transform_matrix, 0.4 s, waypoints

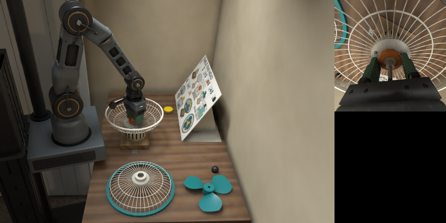R 334 33 133, 0 0 -100, -36 93 0, 54. Base. Camera 96 -1012 901, 29 77 -56, 95 -32 5
matrix: -0.933 -0.361 0.001 0.334 -0.361 0.933 0.001 0.033 -0.001 0.000 -1.000 0.133; gripper: 0.054
base: 0.000 0.000 0.000

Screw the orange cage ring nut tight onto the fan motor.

matrix: -0.888 -0.460 0.001 0.334 -0.460 0.888 0.000 0.032 -0.001 0.000 -1.000 0.133; gripper: 0.064
